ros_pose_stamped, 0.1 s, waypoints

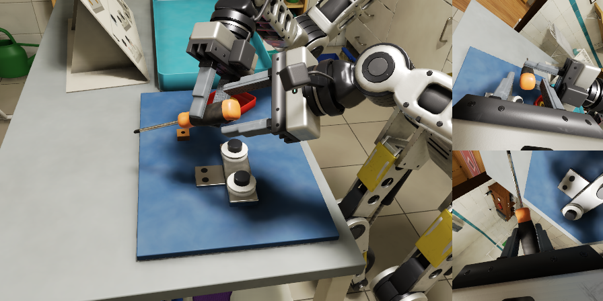R 555 7 169, 48 59 -65, -68 -21 -70, 32. L 524 35 190, 67 -58 -47, -31 -79 53, 54. Camera 703 488 530, -27 -71 -65, -94 33 2
right_pose: {position: {x: 0.5548, y: 0.0067, z: 0.1693}, orientation: {x: -0.776, y: 0.472, z: -0.057, w: 0.415}}
right_gripper: {position: 0.0325}
left_pose: {position: {x: 0.5244, y: 0.0345, z: 0.1904}, orientation: {x: 0.857, y: -0.029, z: 0.401, w: 0.323}}
left_gripper: {position: 0.0539}

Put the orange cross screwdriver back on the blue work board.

right_pose: {position: {x: 0.5504, y: 0.0124, z: 0.1673}, orientation: {x: -0.795, y: 0.455, z: -0.062, w: 0.397}}
right_gripper: {position: 0.0225}
left_pose: {position: {x: 0.4956, y: 0.0916, z: 0.2221}, orientation: {x: 0.857, y: 0.012, z: 0.384, w: 0.344}}
